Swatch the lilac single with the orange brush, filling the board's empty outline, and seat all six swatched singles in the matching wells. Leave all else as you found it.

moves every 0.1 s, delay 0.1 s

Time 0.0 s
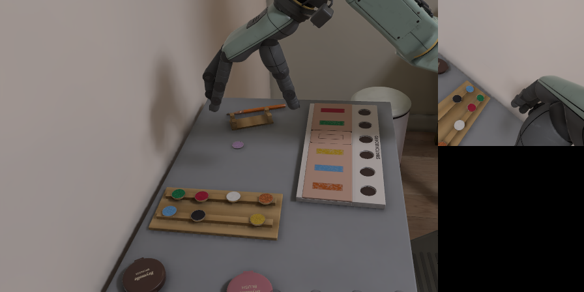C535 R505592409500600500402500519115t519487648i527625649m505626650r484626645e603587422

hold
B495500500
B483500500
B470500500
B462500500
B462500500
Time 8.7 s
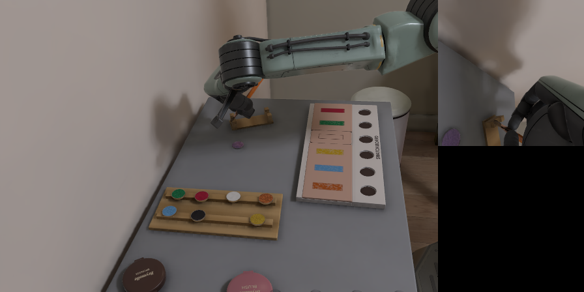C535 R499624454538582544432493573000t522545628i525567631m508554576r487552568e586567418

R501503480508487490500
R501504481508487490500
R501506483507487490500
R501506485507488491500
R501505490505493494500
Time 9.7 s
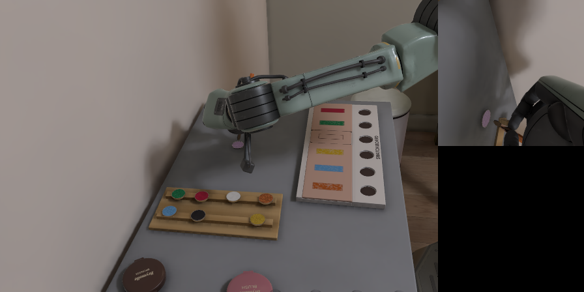C535 R499626444539565566414500551000t522545628i525567631m508554576r487552568e587567411

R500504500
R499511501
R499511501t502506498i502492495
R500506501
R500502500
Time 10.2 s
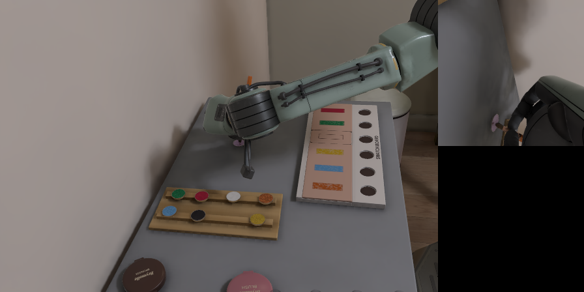C535 R499630444539565566414500551000t523545628i525567631m508554576r487552568e585565411

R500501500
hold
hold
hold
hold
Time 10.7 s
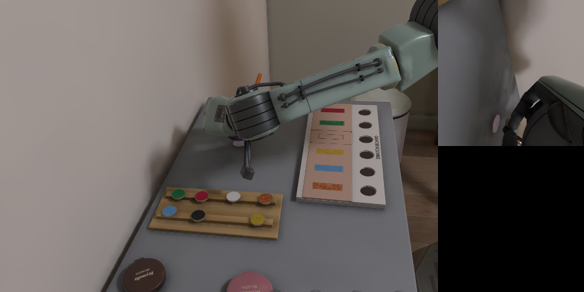C535 R499631444539565566414500551000t523544629i526565629m508554576r487552568e585565411

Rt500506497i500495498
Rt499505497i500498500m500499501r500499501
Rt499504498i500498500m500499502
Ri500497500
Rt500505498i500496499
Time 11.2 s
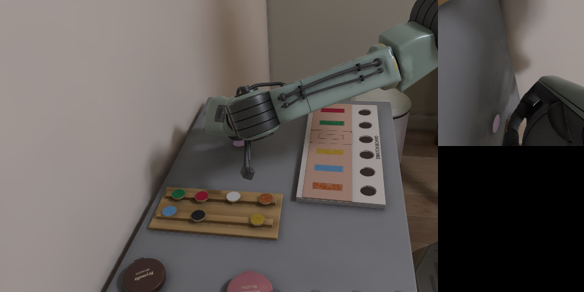C535 R499631444539565566414500551000t523547628i525562629m508553577r487551569e585565411

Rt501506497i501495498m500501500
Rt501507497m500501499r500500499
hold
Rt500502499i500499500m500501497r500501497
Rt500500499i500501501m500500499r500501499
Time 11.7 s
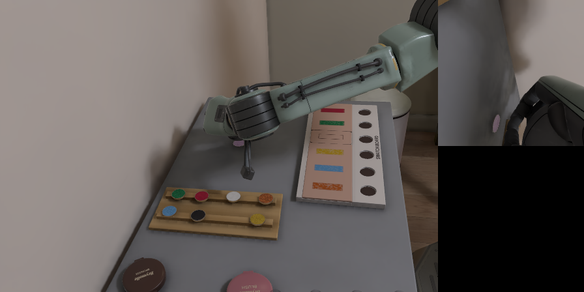C535 R499631444539565566414500551000t523548628i526562629m508554576r487551567e585565411

R500495501499499500500t500497500i500504501m500499502r500499502
R501489502497498500500t500493500i499510501m500497509r500498506
R502489507494497502500t500489502i498513501m500499508r500496509
R503492513491495503500t500491500i498511500m500499509r500497509
R503493516490494503500i499506500m500500507r500499507
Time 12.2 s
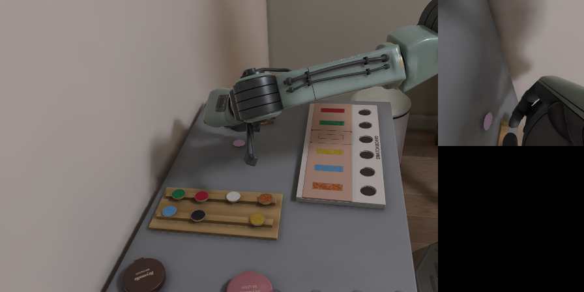C535 R500627447534571561411502546007t522537629i524575631m508552584r487548576e593572415

R503494520488493503500r500501504
R504497522486492503500t500501500i500499500r500501502
R505498523486492504500t500501500i500499500
R504498523486493504500
R504498524485493504500
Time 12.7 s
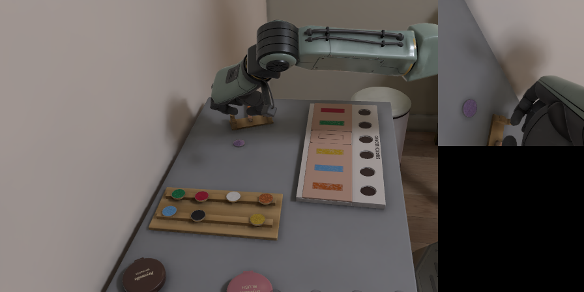C535 R501625459520588543405506531008t522536628i524576630m508552589r487549580e605580425

R504499524485492504500
R504500524485492504500
R503500524485492504500
R503501524486492504500
R503504523486492504500
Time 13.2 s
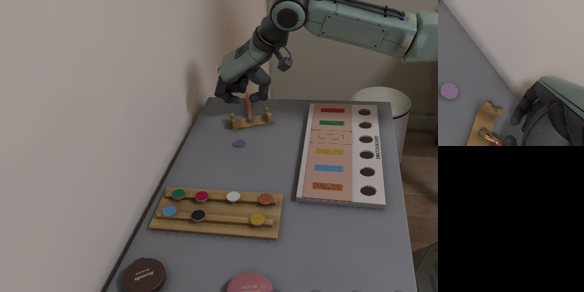C535 R503626470508597521401505515008t522537628i524576630m508552589r487549580e610582436

R503508521485492504500
R503510519485493504500
R503512515487493503500
R502512511490494503500
R501507505494497502500
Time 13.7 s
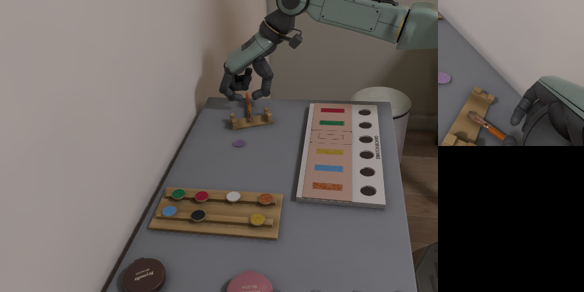C535 R504632478500600497400500500008t522537628i524576630m508552589r487549580e611581446

R500502501
hold
hold
R500507500t500501500i500498500
R500514500t500499500i500499500
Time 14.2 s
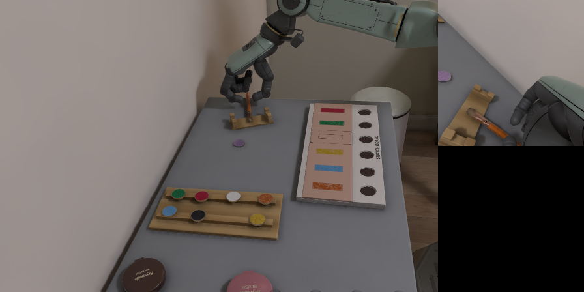C535 R504633478500600495400500500008t522537628i524576630m508552589r487549580e611580447

R500512500t500502499i500497499m500500499r500500499
R500507500t500502500i500499500m500501500r500500501
Rt500501500i500498500r500500499
Rt500503499i500496499m500500498r500500497
R500500500t500501500i500499500m500500501r500499500
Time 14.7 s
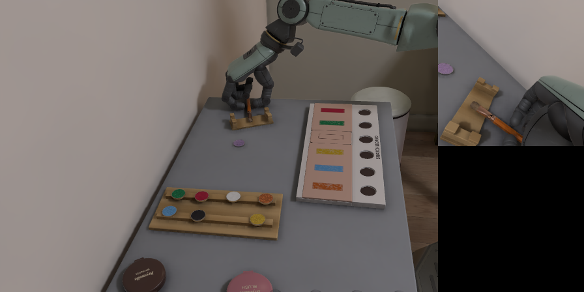C535 R504637478500600495400500500005t522539628i524573630m508553589r487549578e611581447

Rt500501500i500499500m499500500r500500501
Rt500499501i500499501m500500502r500500502
Rt500503501i501496501m500500501
Rt500504500i501495500
Rt500505500i501495500
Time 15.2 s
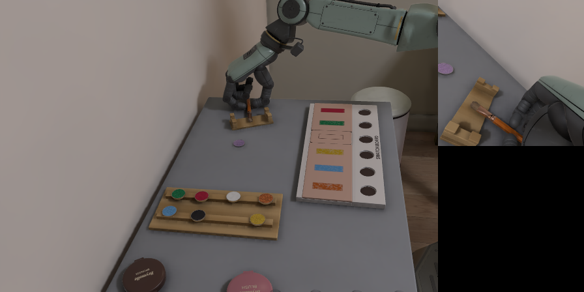C535 R504637478500600495400500500000t522541629i525569631m508552590r487548580e611581447

Rt500504500i500495500
Rt500500499i500499499
Rt500502498i500497497m500500498r500500498
Rt501504497i501496496m500499496r500500496
Ri501496498
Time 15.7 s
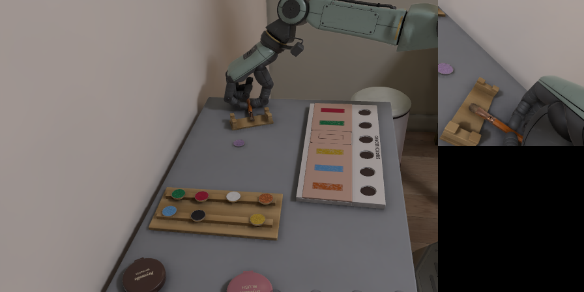C535 R504637478500600495400500500000t522543628i525566629m508552588r487548578e611581447

R500496500t501505498i501496499m500500496r500500496
R500491500500501500500m500500496r500500497
R500488500500505500500t500505498i500495498m500500496r500500497
R500488499500509500500t500505498m500500496r500501497
R500490497500513500500m500500496r500501497
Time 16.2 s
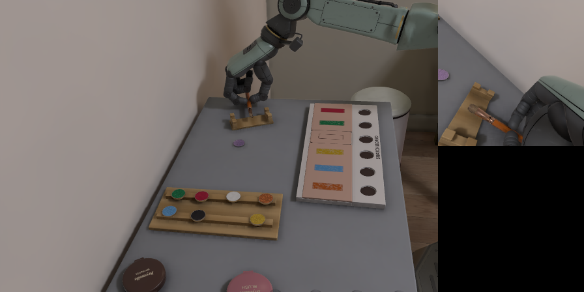C535 R504633478499600495400500507000t522544628i525566630m508552582r487549572e612581445

R500492496501516499500m500500496r500501497
R499493495501517499500m500500497r500501497
R499495493501517500500
R500497492501518500500m500501498r500501498
R500498492500518499500
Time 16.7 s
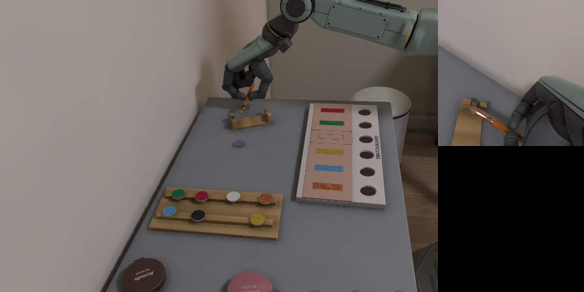C535 R504629475499600497409500542000t522544628i525566630m508553577r487551568e614583440

R499498491500517499500
R499499491501517499500
R499499491501517500500
R499499491501517500500
R499500491501518499500
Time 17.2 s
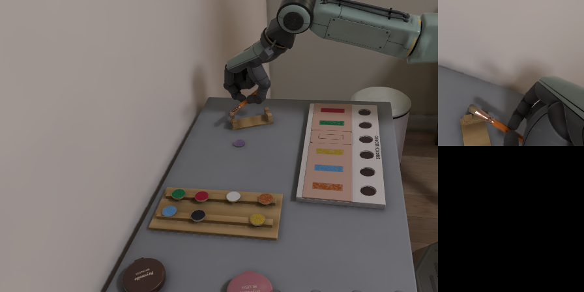C535 R503629470498600498428500569000t522544628i525566630m508553576r487551568e613583435

R499500491500518499500
R499500492500517499500
R499500492501517499500
R499500491501517499500
R499500491500517500500
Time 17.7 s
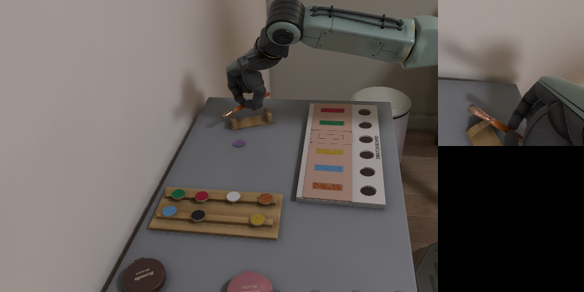C535 R503629466499600499452500588000t522544628i525566630m508553576r487551568e607581431

R499501491500518500500
R499501492501518499500
R499502492501517499500
R499502493500515499500
R500501495500509499500
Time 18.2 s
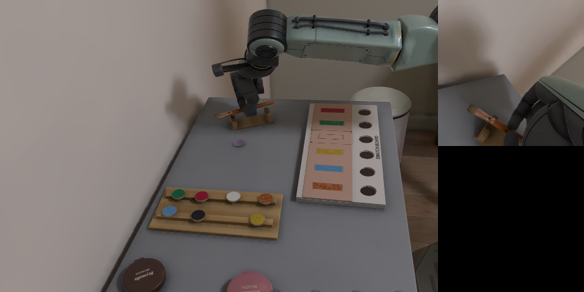C535 R502630462499600500483500599000t522544628i525566630m508553576r487551568e598576428

hold
hold
hold
R500504501499503501500
R500508501499507502500
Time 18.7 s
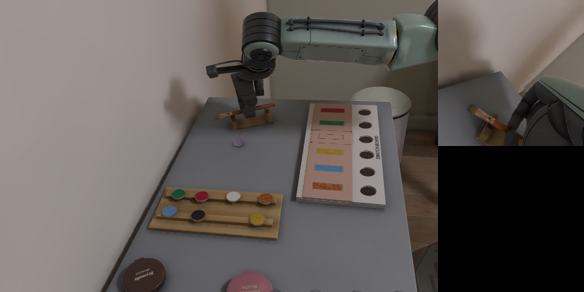C535 R502630461499600500487500599000t522544628i525566630m508553576r487551568e597576427

R500508500500505502500
R500505499
R500503500
hold
hold
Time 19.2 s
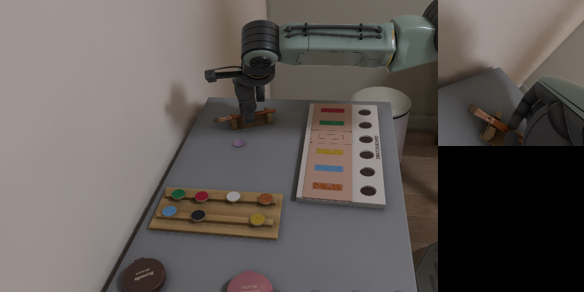C535 R502633461497600500492500600000t522544628i525566630m508553576r487551568e596575427

hold
Rt501503499i501497498
Rt500500501i500499500
Rt500499500i500501500
hold
Rt500499499i500502500
Rt500498500
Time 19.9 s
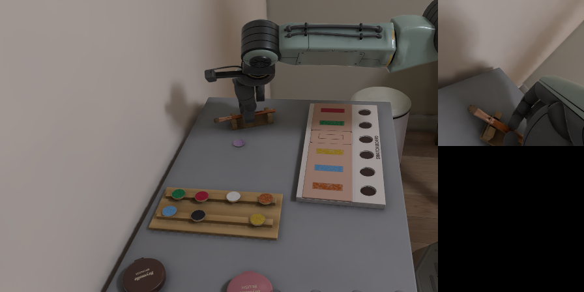C535 R502633461497600500492500600000t522543628i525567630m508553576r487551568e597575427

Rt500494501i499506500m500500501r500500501
Rt500493501i499508500m500499506r500498506
Rt500495500i499507500m500500507r500499506
Rt500499500m500500507r500499507
Rm500500507r500499506
